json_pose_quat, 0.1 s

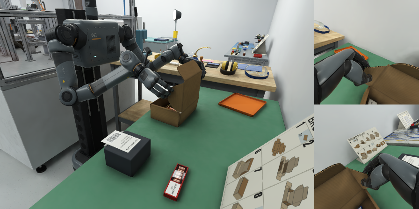R 631 -120 1009, 66 50 -57, 61 -80 0, 13, tips 17 31 124, 25 59 125, 6 62 125, -14 61 121. L 656 177 1002, 51 -63 -58, -77 -63 1, 15, tips 17 -30 123, 25 -62 125, 6 -62 125, -14 -60 121. Base. Camera 948 -728 1275, -47 76 -44, 84 54 3
{"right": {"position": [0.631, -0.120, 1.009], "rotation": [0.147, -0.839, -0.284, -0.441], "gripper": 0.013, "thumb": [0.017, 0.031, 0.124], "index": [0.025, 0.059, 0.125], "middle": [0.006, 0.062, 0.125], "ring": [-0.014, 0.061, 0.121]}, "left": {"position": [0.656, 0.177, 1.002], "rotation": [0.197, 0.805, -0.379, 0.411], "gripper": 0.015, "thumb": [0.017, -0.030, 0.123], "index": [0.025, -0.062, 0.125], "middle": [0.006, -0.062, 0.125], "ring": [-0.014, -0.060, 0.121]}, "base": [0.000, 0.000, 0.000]}

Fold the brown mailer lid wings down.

{"right": {"position": [0.624, -0.111, 1.006], "rotation": [0.125, -0.851, -0.243, -0.448], "gripper": 0.005, "thumb": [0.017, 0.036, 0.124], "index": [0.024, 0.057, 0.125], "middle": [0.006, 0.057, 0.125], "ring": [-0.014, 0.056, 0.121]}, "left": {"position": [0.647, 0.170, 1.002], "rotation": [0.147, 0.843, -0.283, 0.433], "gripper": 0.006, "thumb": [0.017, -0.034, 0.123], "index": [0.024, -0.057, 0.125], "middle": [0.006, -0.057, 0.125], "ring": [-0.014, -0.055, 0.121]}}
